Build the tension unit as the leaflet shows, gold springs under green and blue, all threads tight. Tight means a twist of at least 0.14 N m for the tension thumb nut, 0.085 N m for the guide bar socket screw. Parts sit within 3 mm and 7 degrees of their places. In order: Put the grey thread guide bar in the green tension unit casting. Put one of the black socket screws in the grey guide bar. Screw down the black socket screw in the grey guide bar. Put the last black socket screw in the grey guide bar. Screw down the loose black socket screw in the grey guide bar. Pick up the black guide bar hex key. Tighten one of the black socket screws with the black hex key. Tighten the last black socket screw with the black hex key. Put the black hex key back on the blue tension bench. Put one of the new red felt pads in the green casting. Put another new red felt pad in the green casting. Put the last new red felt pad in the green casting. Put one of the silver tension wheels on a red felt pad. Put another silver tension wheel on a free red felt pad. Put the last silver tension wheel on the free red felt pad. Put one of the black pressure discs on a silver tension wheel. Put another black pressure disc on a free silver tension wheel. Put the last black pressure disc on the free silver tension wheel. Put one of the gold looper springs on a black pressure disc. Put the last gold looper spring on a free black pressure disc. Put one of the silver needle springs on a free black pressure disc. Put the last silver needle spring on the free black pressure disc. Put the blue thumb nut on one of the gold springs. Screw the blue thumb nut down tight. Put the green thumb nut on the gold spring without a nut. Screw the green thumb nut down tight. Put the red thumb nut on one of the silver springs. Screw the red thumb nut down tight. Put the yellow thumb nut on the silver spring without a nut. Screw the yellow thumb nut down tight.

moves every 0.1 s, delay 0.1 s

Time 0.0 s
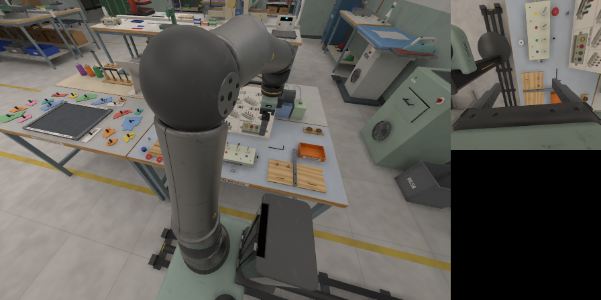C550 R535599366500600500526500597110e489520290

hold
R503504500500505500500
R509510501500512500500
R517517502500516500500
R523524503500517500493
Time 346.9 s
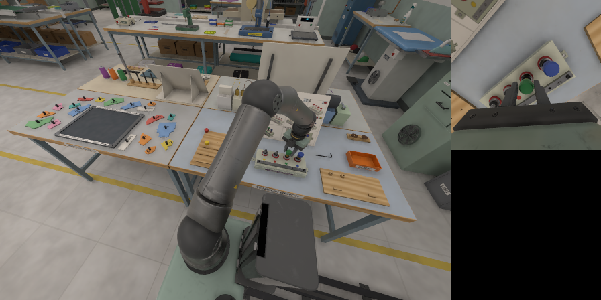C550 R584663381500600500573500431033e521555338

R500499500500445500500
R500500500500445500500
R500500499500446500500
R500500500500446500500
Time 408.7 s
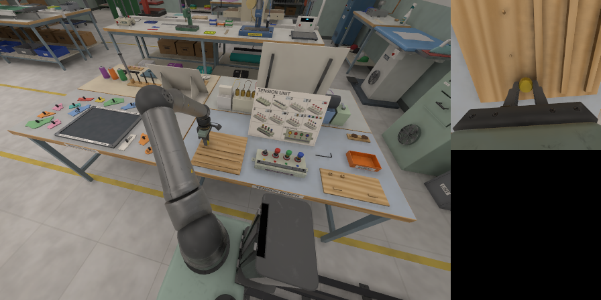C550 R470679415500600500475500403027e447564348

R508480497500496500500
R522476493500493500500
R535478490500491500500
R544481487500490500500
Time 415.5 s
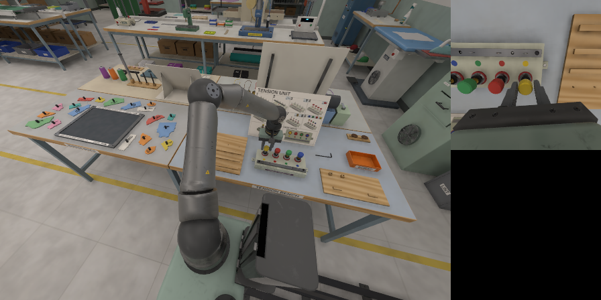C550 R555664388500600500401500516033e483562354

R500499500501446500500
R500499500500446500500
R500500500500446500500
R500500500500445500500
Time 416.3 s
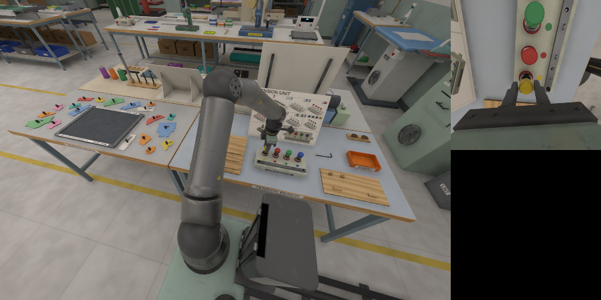C550 R555663388500600500504500400033e496552345

R500500500500446500500
R500499500500446500500
R500500500500446501500
R500500500500446501500
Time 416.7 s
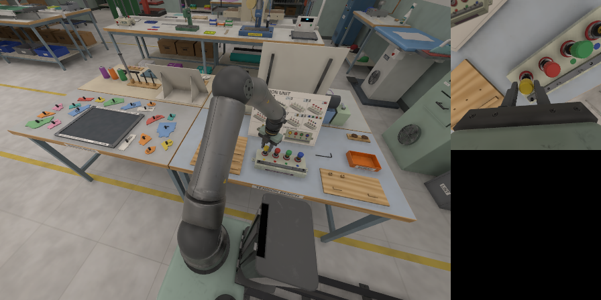C550 R554663388500600500577500436033e502549340

R501500500500446500500
R500500500500445500500
R500500500500445500500
R500499500501446500500
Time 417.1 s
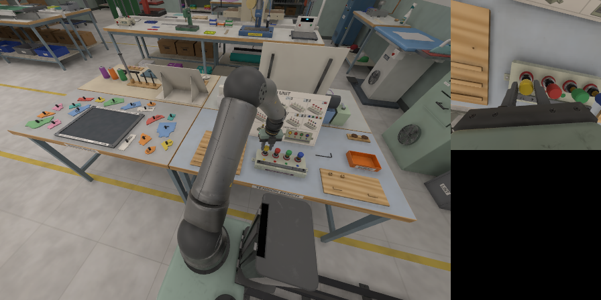C550 R555664388499600499599501514033e509547336

R500499500501446500500
R500500500500446500500
R500501500500445500500
R500500500500445500500
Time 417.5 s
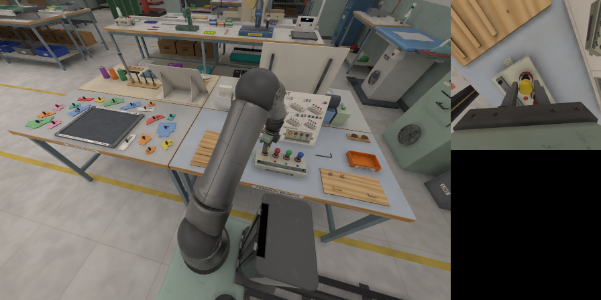C550 R555663388500600500557500582033e516546331

R500500499500446500500
R500500500500446500500
R500500500500447500500
R500500500500464500500
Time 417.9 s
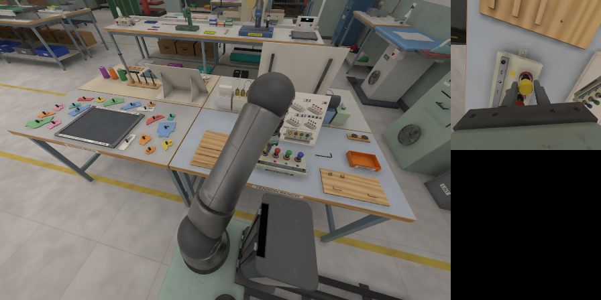C550 R555663388500600500477500597033e523546327

hold
R499500500500498501500
R500500500501500500493
hold
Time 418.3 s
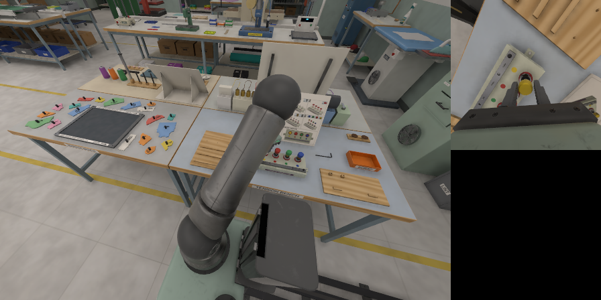C550 R555663388499600500456500590033e525547325

hold
R500500500500500500493
hold
R500500501500500500493
R500500501500502500500
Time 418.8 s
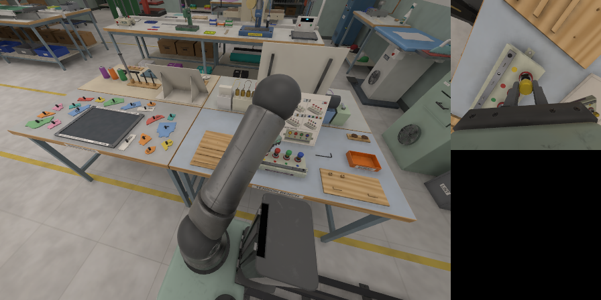C550 R555663388500600500456500590027e525547325

R500500500500519500500
R500500500500541500500
R500500500500552500500
R500500500500554501500
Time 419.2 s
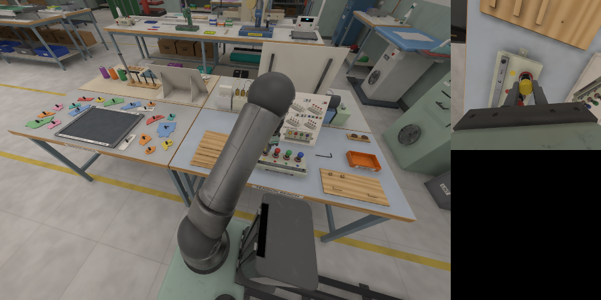C550 R555663388500600500496500600027e523546327

R500500500500554501500
R500500500499555500500
R500500500499555500500
R499500500500554500500
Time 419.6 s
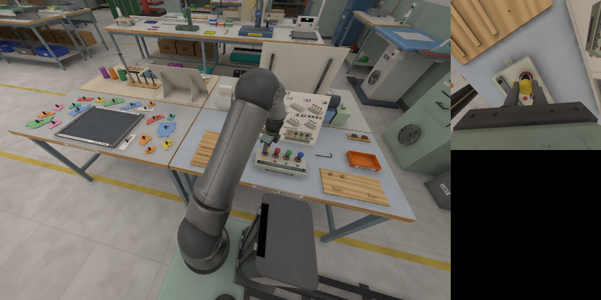C550 R555663388500600500571500570027e516546331

R499500500499554500500
R499500500499554500500
R499500500500554500500
R499500500500555501500
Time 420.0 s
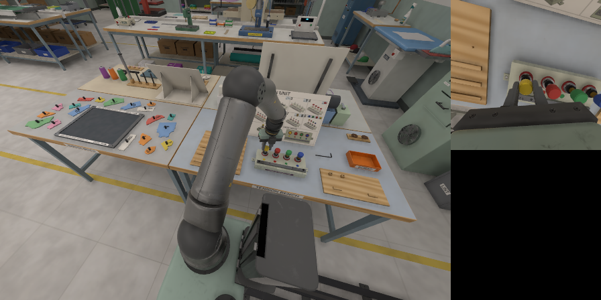C550 R555663388500600500600500495027e509547336

R499500500500555501500
R499500500500554500500
R499500500500554500500
R499500500500555501500
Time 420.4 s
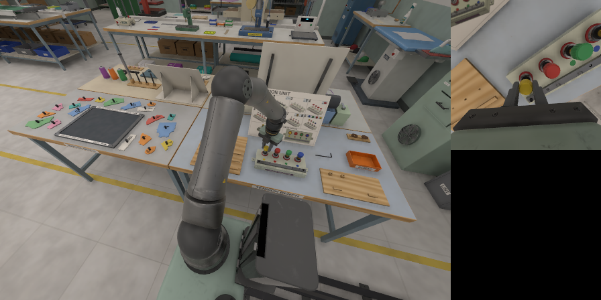C550 R555663388500600500564500423027e502549340

R499500500500555501500
R499500500500554500500
R498500500500554500500
R498500500500555500500
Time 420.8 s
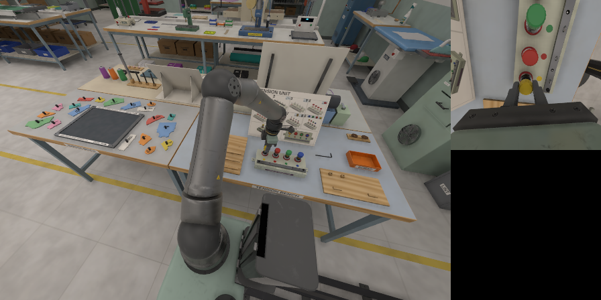C550 R555663388500600500486500401027e495552345

R498500500500555500500
R499500500500554500500
R499500501500554500500
R499500501500554500500
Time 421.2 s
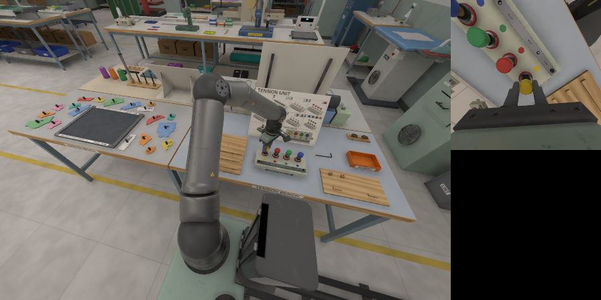C550 R555663388500600500417500444027e488557350

R499500501500554500500
R499500501500555500500
R499500501500555500500
R499500501500553500500
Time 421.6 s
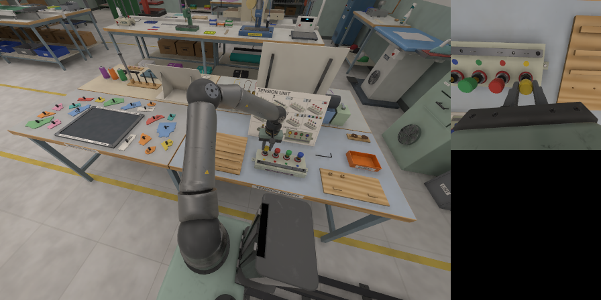C550 R555663388500600500401500514027e482563354

R499500501500535500500
R499500501500514500500
hold
hold
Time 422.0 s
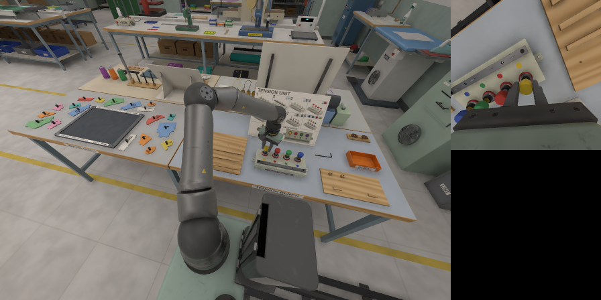C550 R555664388500600500422500562027e479567357

R500500500500500500500
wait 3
R500500500500500500500
hold
hold
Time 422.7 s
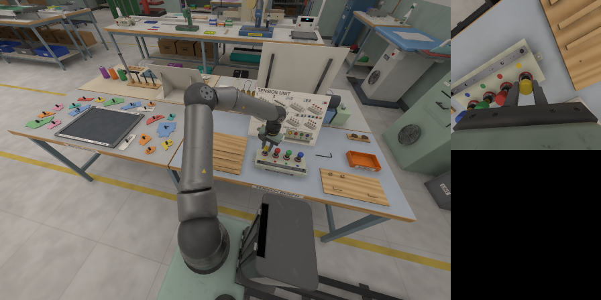C550 R555664388500600500423500563027e479567357

hold
hold
R500500500500500500514
R500500500500500500506
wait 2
R500500500500488500500
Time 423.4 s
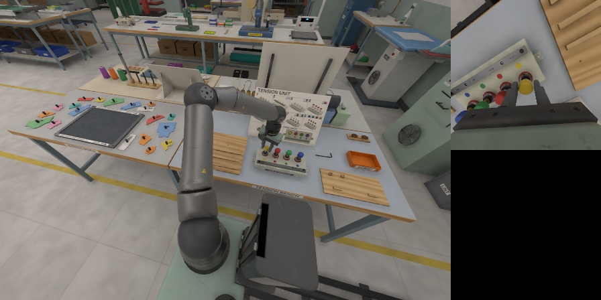C550 R555663388500600500423500563033e479567357

R500500500500466500500
R500500500500451501500
R500500500500446500500
R500500500500445500500
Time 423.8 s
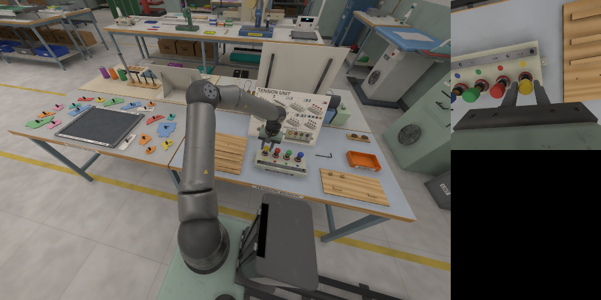C550 R555664388500600500403500524033e482563355

R499500500500445500500
R500500500500446500500
R500499500500446500500
R500499500500446501500
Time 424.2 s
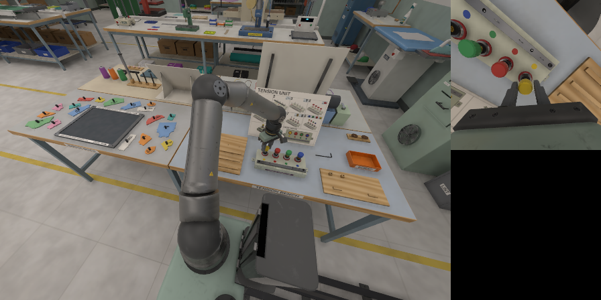C550 R555664388500600500417500444033e488557350

R500500500500445501500
R500500500500445500500
R500499500501446500500
R500500500500446500500
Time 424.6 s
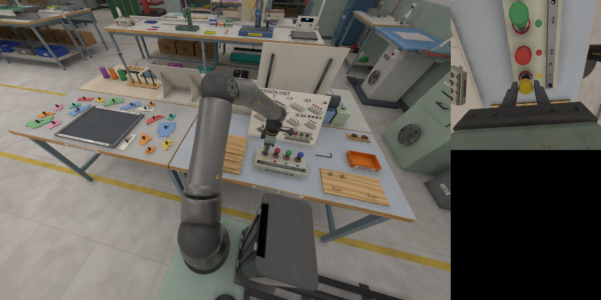C550 R555664388500600500476499403033e494552346

R500500500500446500500
R500500500500445500500
R501499500500445500500
R500500500500446500500
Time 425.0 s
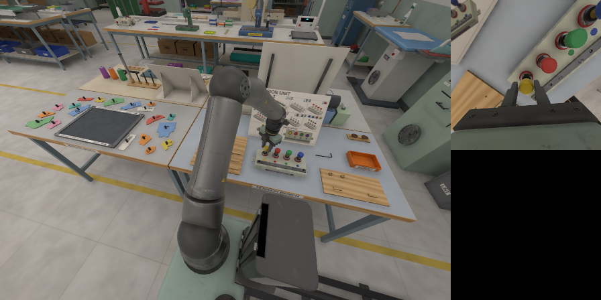C550 R555663388500600500564500423033e501549341

R499500500500446500500
R500500500500446500500
R500500500500446501500
R500500500500446501500
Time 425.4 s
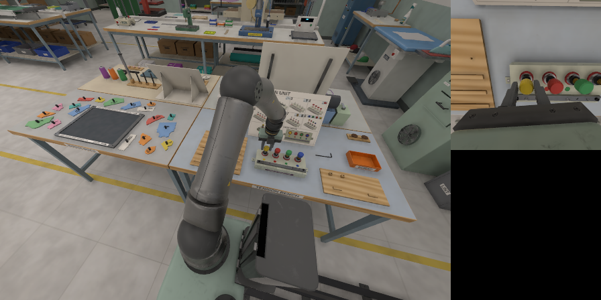C550 R555663388500600500599500485033e508547336

R500499500500445500500
R500499500500445500500
R500500500500446500500
R500501500501446500500
